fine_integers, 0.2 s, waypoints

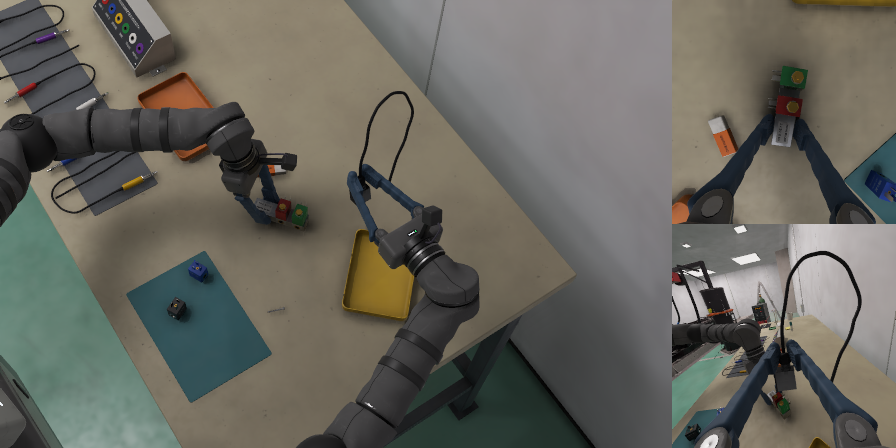R 721 64 1132, 6 100 0, 100 -6 -3, 9. L 639 235 871, 14 -22 -97, -84 -54 -1, 31. Camera 192 -493 2399, 31 36 -88, 79 -61 3
72120,6382,113163,-12600,-11609,-12317,931,63889,23469,87071,26296,-14414,3533,3122

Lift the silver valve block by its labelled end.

72110,6397,113196,-12597,-11610,-12320,43,63875,23462,87095,26298,-14404,3542,23
